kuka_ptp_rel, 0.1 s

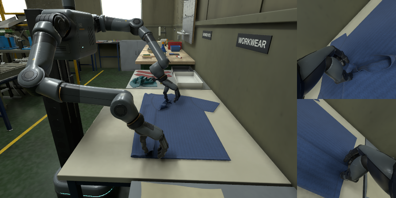R joints 1 49 -9 88 48 -46 1, 550 -475 828, 0 0 -100, 100 6 0, 34, tips 17 21 124, 26 72 125, 6 73 125, -15 72 121. L joints 87 27 -117 67 -121 30 -99, 628 34 828, 1 1 -100, -99 15 -1, 34, tips 17 -22 123, 26 -72 125, 6 -72 125, -15 -72 121. Torso joints 731. Base. Camera 592 -1011 1268, -10 92 -39, 99 10 -1

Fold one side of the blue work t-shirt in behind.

R: PTP_REL {A1 0.73, A2 -0.05, A3 -0.22, A4 -0.79, A5 0.28, A6 0.02, A7 -0.34}
R: GRIP(34.8)
L: PTP_REL {A1 -0.19, A2 -0.24, A3 0.09, A4 -1.30, A5 1.49, A6 -0.44, A7 -1.82}
L: GRIP(33.9)
